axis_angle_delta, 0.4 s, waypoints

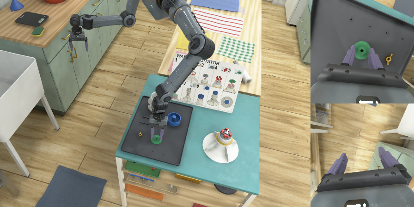R 529 -203 73, 8 13 -99, 97 -23 5, 94. L 280 662 35, 18 33 -93, 88 -48 0, 40. Base. Camera 638 1391 1238, -28 -60 -75, -93 37 4

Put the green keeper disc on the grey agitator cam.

right position: 0.0 0.0 0.0
left position: 0.1 0.4 -0.9; rotation: 0.69 0.26 -0.68 0.7
base: 0.0 0.0 0.0
